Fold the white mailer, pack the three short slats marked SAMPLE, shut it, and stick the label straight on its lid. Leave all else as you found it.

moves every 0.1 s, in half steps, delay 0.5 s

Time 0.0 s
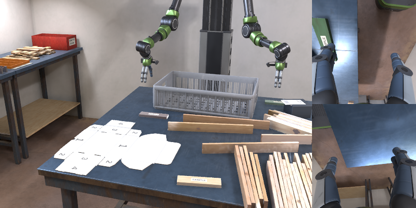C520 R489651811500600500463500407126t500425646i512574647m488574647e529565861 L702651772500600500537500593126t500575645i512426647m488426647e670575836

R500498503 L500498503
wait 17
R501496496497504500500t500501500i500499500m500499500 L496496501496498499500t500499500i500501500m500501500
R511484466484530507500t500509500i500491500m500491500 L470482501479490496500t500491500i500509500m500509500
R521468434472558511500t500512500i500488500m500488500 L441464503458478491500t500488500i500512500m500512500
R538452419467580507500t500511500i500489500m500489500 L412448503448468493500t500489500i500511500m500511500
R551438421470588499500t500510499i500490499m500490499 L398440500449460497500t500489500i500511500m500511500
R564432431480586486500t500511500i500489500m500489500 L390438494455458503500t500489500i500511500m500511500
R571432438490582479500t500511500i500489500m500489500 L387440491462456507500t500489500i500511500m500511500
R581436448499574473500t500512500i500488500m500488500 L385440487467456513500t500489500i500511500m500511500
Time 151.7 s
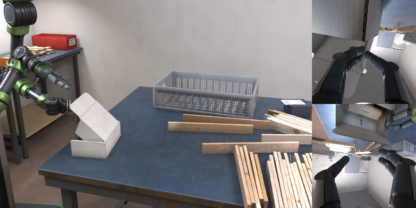C520 R402598610576565504479518596070t500456645i512542647m488543647e327625577 L426647635585509447553500585000t500509643i512495646m488494646e306617702

R562578469467426555500
R544600451469428542500 Lt500488496i500521487
R528612443472434528500
R511608458483454517500
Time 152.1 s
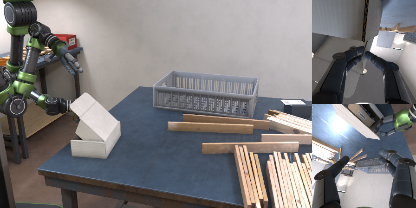C520 R412588620551586508445525580070t500456645i512542647m488543647e345618596 L426647635585509447553500585000t500509643i512495646m488494646e306617702

R500594477493476510500
R487576496500492508500
R477564503503498511500
R476560504504500516500
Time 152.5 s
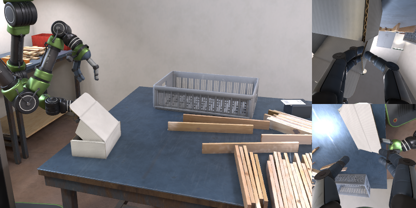C520 R424599617517599503410514542070t500456645i512542647m488543647e356615593 L426647635584509447553500585000t500509643i512495646m488494646e306617702

R480562503506500520500i500501500
R489562500504502518500m500501500
R496560499503502511500
R501552499500500503500m500501500 Li500522485
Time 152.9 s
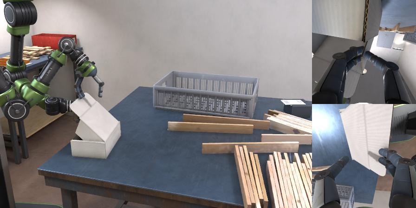C520 R425618611507600498403507521070t500456645i512542647m488543647e347620583 L426647635585509447553500585000t500509644i512495646m488494646e306617702

R503544497499500493500i500501500m500501500
R503528497
hold
R499506499
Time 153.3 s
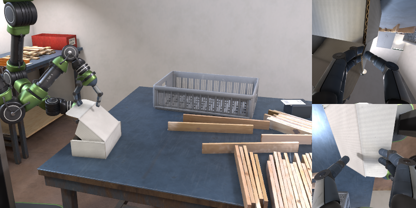C520 R422628612495600501402495522070t500456645i512542646m488542647e345621581 L426648635584509447553500585000t500509644i512495646m488494646e306618702

hold
hold
R494488492500500503500 Lt500491497i500517490m500509496
R492474486501498507500 Lt500497499i500506497m500503499
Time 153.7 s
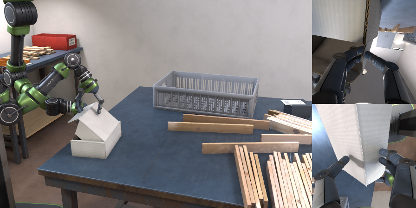C520 R423634612496600501402496521071t500456645i512543646m488544646e342622580 L426648635585509447553500585000t500509644i512495646m488494646e306618702

R494462486m500499501 Lt500501500i500499500m500499500
R497462492 L493498501t500502500i500498500m500498500
R497472497i500498501 L475496508t500504500i500497500m500497500
Ri500499500m500497500 L452494517t500504500i500497499m500496499
